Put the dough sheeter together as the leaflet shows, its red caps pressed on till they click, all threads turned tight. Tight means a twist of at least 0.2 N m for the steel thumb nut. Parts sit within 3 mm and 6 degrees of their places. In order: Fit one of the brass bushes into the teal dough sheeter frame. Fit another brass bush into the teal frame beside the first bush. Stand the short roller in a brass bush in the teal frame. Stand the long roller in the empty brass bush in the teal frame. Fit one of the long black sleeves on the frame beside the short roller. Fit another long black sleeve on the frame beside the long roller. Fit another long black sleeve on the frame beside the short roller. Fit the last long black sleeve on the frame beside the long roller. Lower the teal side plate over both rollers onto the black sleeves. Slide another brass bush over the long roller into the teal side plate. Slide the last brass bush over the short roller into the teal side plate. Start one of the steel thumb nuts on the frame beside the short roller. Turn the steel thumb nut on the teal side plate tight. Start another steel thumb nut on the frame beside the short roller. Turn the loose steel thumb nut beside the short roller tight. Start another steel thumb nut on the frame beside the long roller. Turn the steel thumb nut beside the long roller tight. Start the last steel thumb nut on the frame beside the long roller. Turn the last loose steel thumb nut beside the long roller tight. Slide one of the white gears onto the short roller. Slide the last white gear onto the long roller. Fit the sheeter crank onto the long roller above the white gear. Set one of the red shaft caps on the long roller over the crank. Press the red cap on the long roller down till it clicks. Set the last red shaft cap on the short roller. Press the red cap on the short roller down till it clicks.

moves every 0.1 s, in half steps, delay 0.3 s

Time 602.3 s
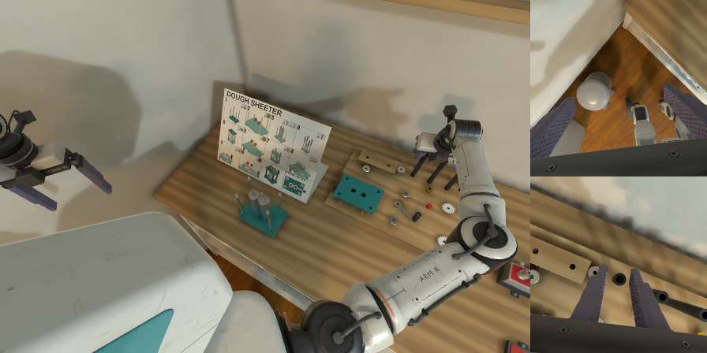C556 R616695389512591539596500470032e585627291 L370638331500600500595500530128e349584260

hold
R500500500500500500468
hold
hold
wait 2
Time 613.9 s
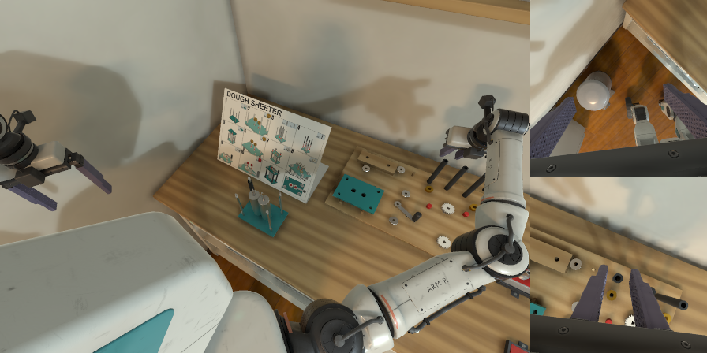C556 R628681381512591539595500470032e587626287 L370638331500600500595500530128e349584260

R500516503
R500534503
R500546500
R500546500
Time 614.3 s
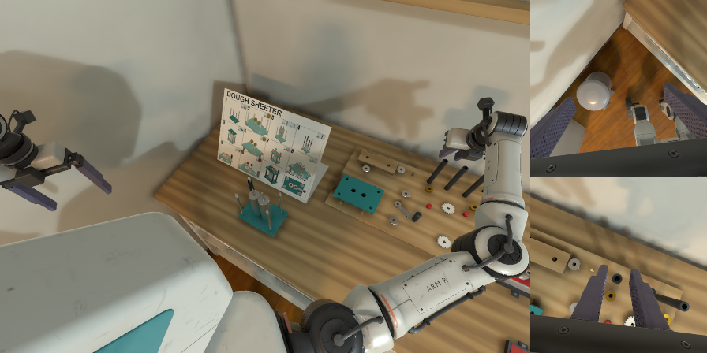C556 R628682381512591539595500470032e587627287 L370638331500600500595500530128e349584260

R500540500
R499528499
R499518499
R500510500
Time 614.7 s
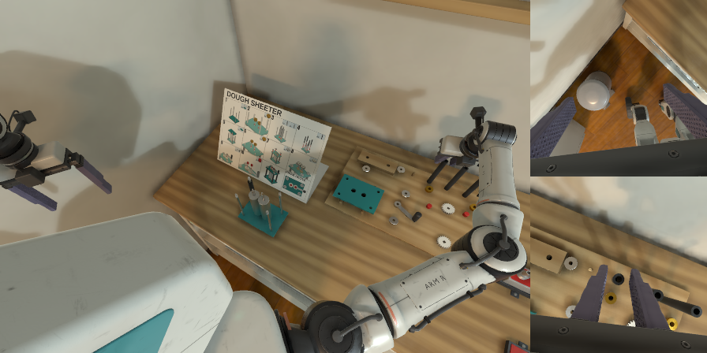C556 R628691381512591539595500470032e587627287 L370638331500600500595500530128e349584260

R500506500
hold
hold
hold
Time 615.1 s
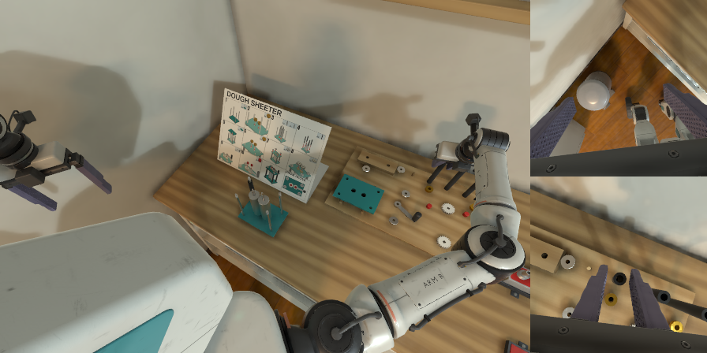C556 R628696381512591539595500470032e587628287 L370638331500600500595500530128e349584260

R500500500499500501468
hold
hold
hold
hold
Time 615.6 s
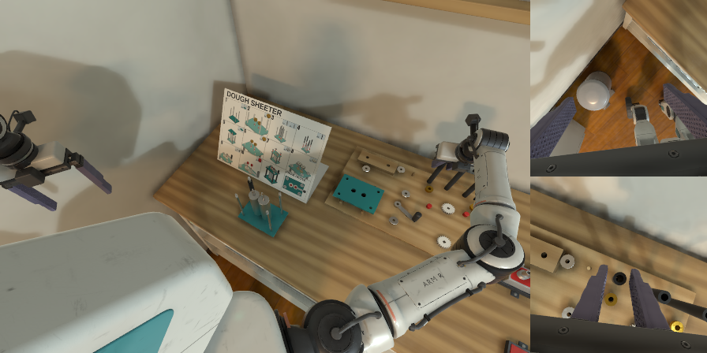C556 R628696381512591539595500470032e586628288 L370638331500600500595500530128e349584260

hold
R500492500
R500478500
R497462500
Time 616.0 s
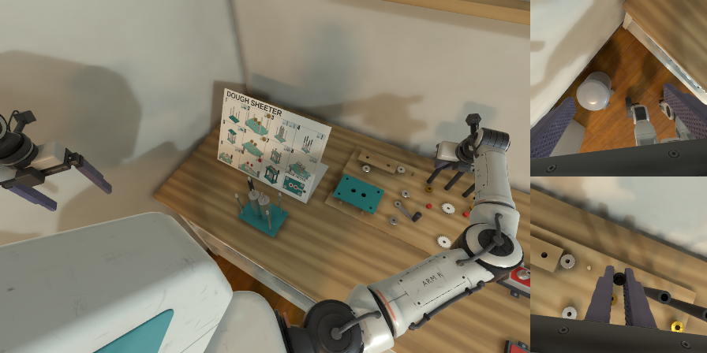C556 R628696381512592538595500470014e586628288 L370638331500600500595500530128e349584260

R493446498500498500500
R475432496500492500500
R449426490500484500500
R428428485500478500500
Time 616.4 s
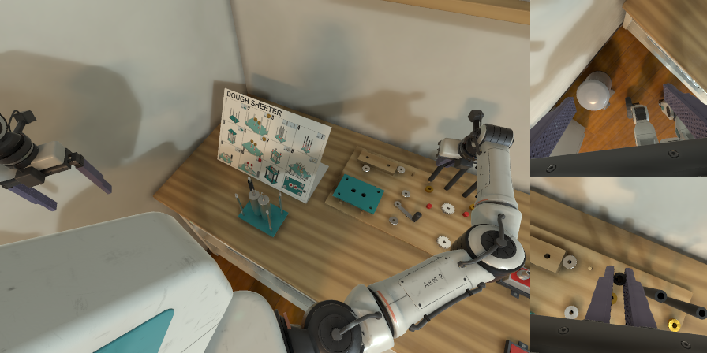C556 R628690381512592538595500470014e587627287 L370638331500600500595500530128e349584260

R414438481500472500500
R407450480500470500500
R402456479499468501500
R399460479497468503500
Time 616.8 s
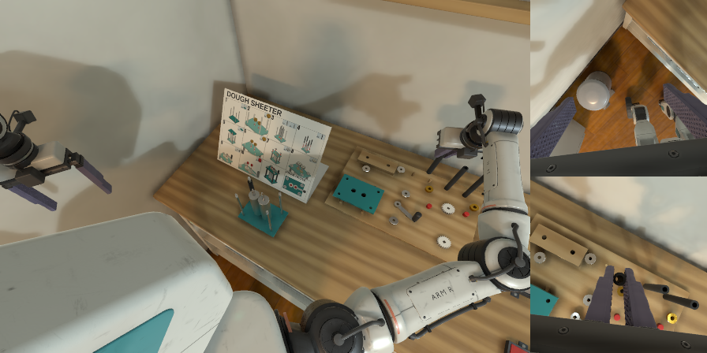C556 R615674378507591540599500483014e589628280 L370638331500600500595500530128e349584260

R397464478499468501500e500506492
R395468478499468501500e500508494
R395470478500468503500e499502499
R393472476500468503500e497500503
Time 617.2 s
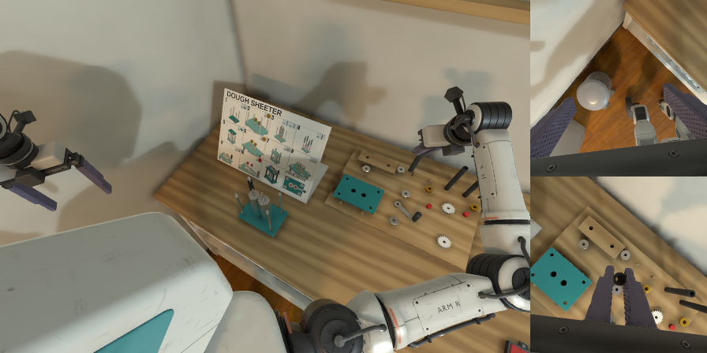C556 R594664374498591541600499507014e590629275 L370638331500600500595500530128e350584260

R395476475499468501500
R393478476499468501500
R392480475497468503500
R392480475497468503500
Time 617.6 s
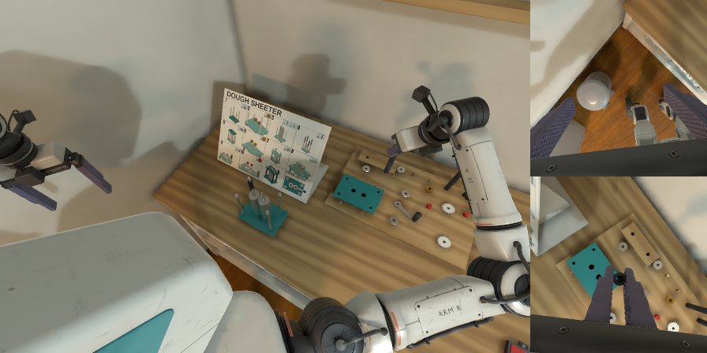C556 R574658369490591540596499527014e591629275 L370638331500600500595500530128e350584260

R393480476499470501500
R395482475500470500500
R395484475499468501500
R395486475500468503500
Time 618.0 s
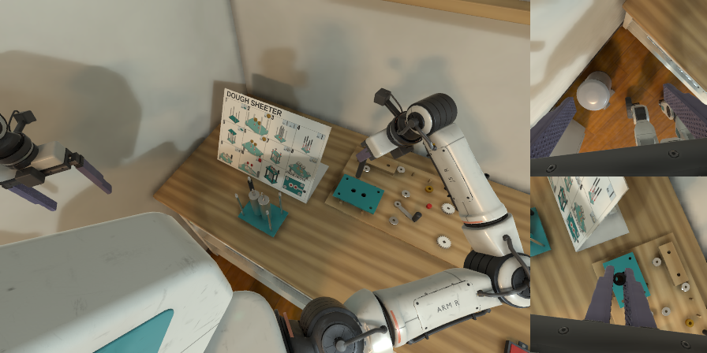C556 R550653363480592535587500550014e590628279 L370638331500600500595500530128e349584260

R396488474500470503500
R395492472499470501500
R393494474500470500500e474474546
R405500477501476501500e476476539
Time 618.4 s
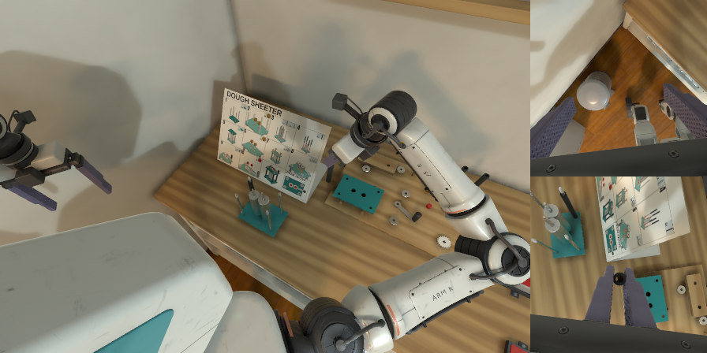C556 R526649358473592529573500569014e587624287 L370638331500600500595500530128e349584260

R423504482500486503500e479480530
R447514487499492501500e485490522
R473518495
R490516498
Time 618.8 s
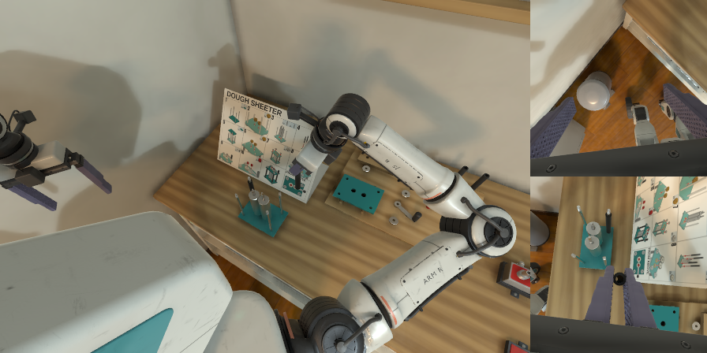C556 R504648352467592523556499583014e581619297 L370638331500600500595500530128e349584260

R499508499
hold
hold
R494502505
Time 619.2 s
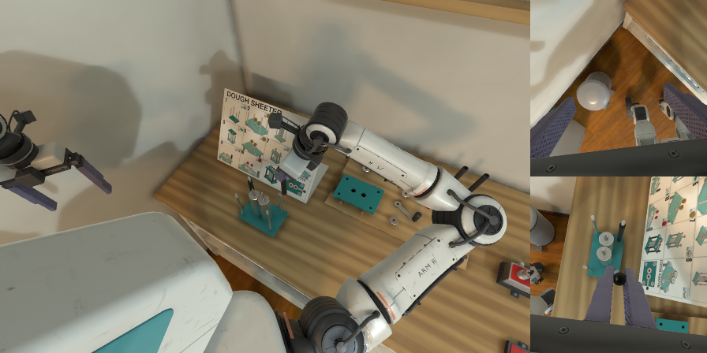C556 R496651350466592521553500584014e579618300 L370638331500600500595500530128e349584260

R487504512
R484508512
R485510511
R491510508500500500500
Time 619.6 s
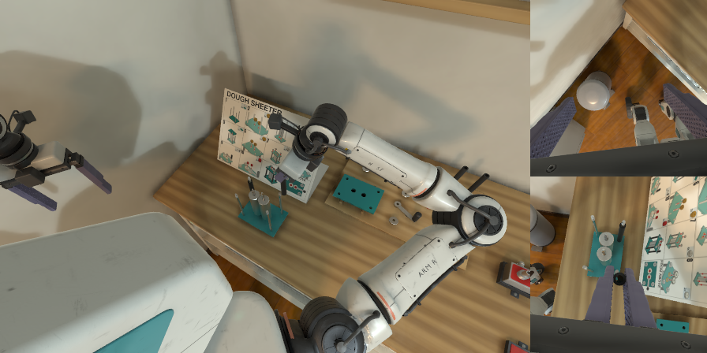C556 R495652350466592521554500584014e579618301 L370638331500600500595500530128e349584260

R496510504
R499510501
R501512499
R501516499
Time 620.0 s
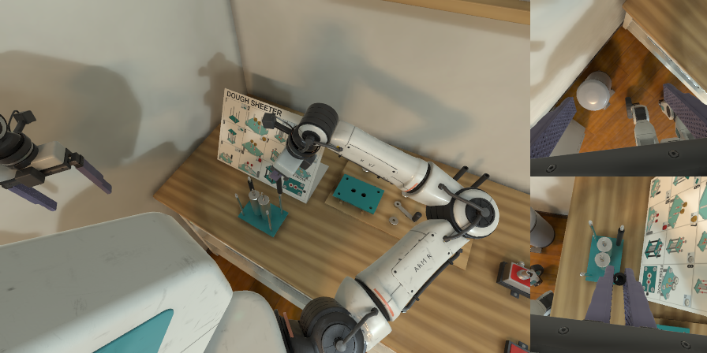C556 R493654353466592521554500584014e577617303 L370638331500600500595500530128e349584260

R500524500
R500540500
R500554500
R501578499
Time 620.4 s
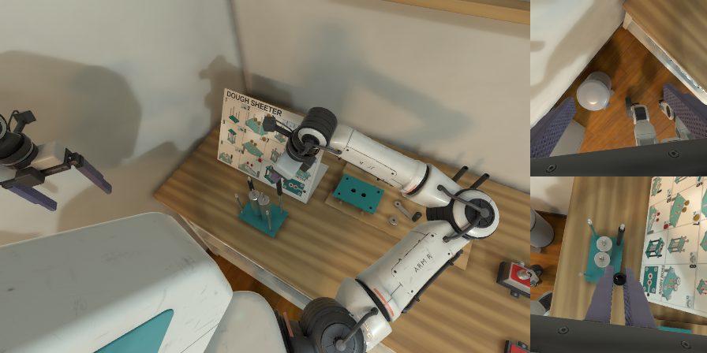C556 R492657353466592521554500584014e578619303 L370638331500600500595500530128e349584260

R500584503
R500572500
R501568499
R500568500
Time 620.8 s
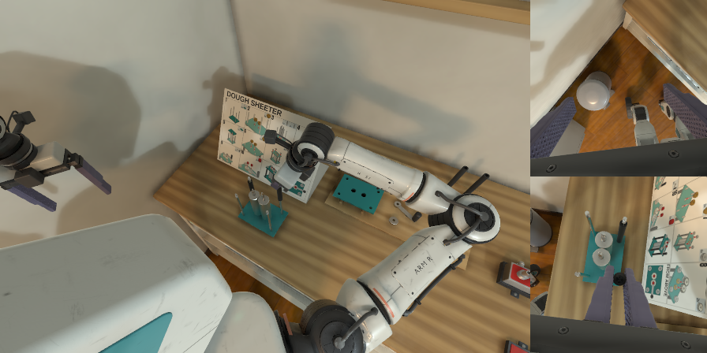C556 R492668353466592521554500584014e579622301 L370638331500600500595500530128e349584260

R500564500
R500548500
R500534500
R500522500
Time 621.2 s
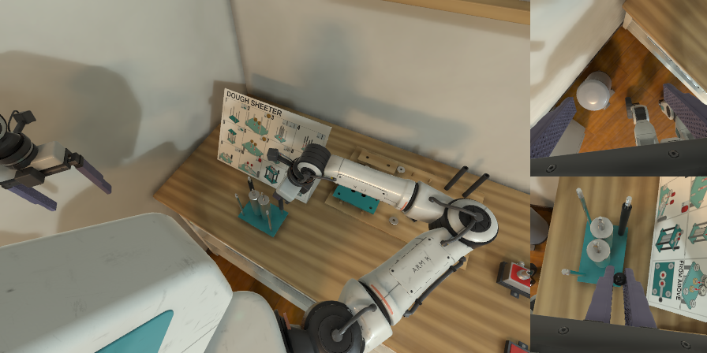C556 R492686353466592521553501584014e580626300 L370638331500600500595500530128e349584260

R500512500
hold
hold
R500500500
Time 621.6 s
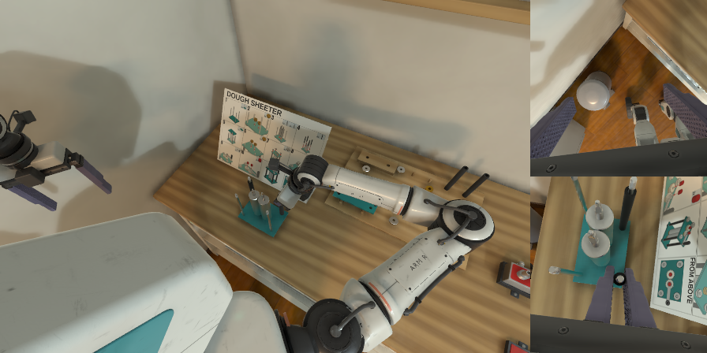C556 R492693353466592521554500584014e580627300 L370638331500600500595500530128e349584260

hold
R500500500500500500518
hold
hold
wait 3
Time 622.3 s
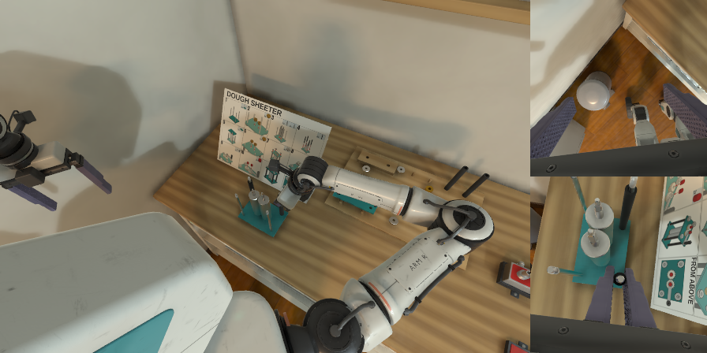C556 R492694353466592521554500584021e580627300 L370638331500600500595500530128e349584260

R500498500
R500486500
R500470500
R500452500
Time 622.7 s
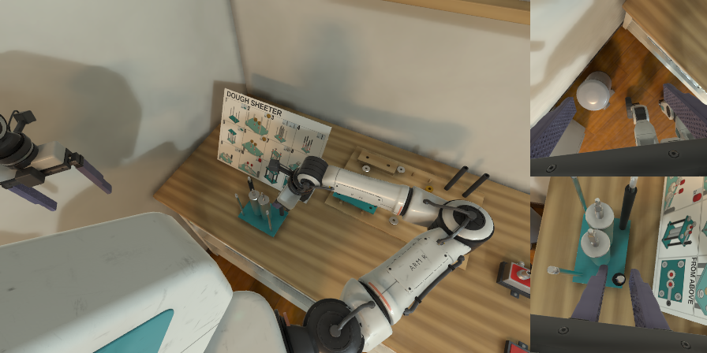C556 R492694353466592521554500584032e580627300 L370638331500600500595500530128e349584260

R507438499500502500500e503482494 Le500500500
R537436493500508500500
R567442487500516500500
R588456486500526500500
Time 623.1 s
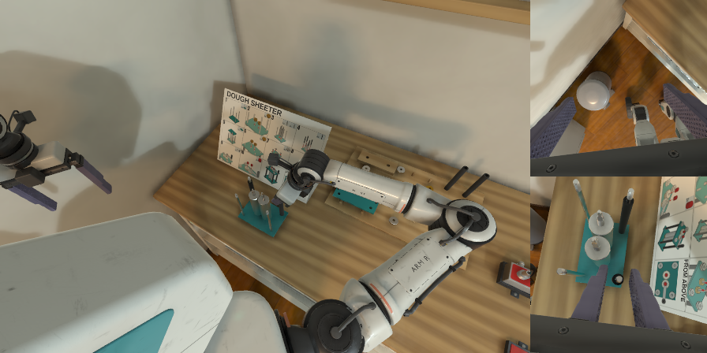C556 R493683353466592522554500584032e580625299 L370638331500600500595500530128e349584260

R597472489499534499500
R598482491499536499500
R598486494500536500500
R599490498500538500500
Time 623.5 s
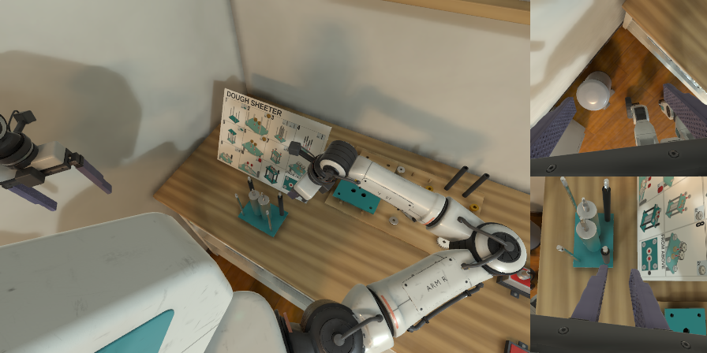C556 R508674350470591527566500575032e586626289 L370638331500600500595500530128e349584260

R602494501499538499500e511520441
R600496502499536499500
R599496504500536500500
R602498506499538499500
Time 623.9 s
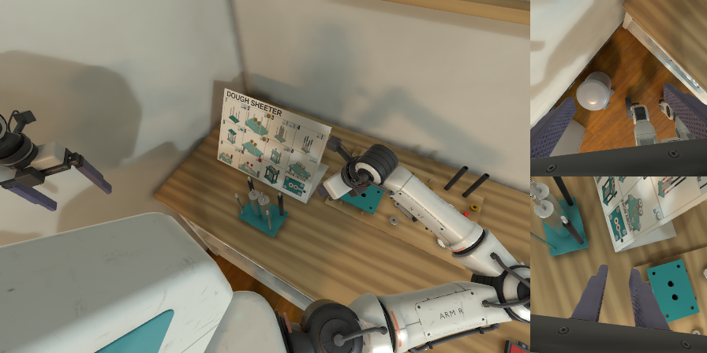C556 R533671349479591535587501550032e592631269 L370638331500600500595500530128e349584260

R602500506499538499500e501510469
R600502511501536499500e499510476
R600502511501536499500e499506482
R600502513499538499500e500498492
